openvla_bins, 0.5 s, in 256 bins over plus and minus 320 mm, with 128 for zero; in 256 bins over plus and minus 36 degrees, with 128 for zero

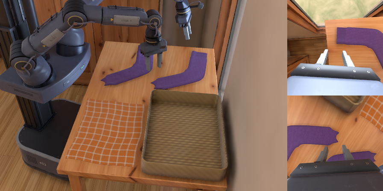R 46 -133 1426, 3 82 57, -88 30 -38, 46. L 230 -317 1625, 26 78 57, -27 63 -73, 47. Base. Camera 1742, 1 -75 -67

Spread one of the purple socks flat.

142 144 136 124 148 141 101 148 151 129 125 131 118 102 128 128 128
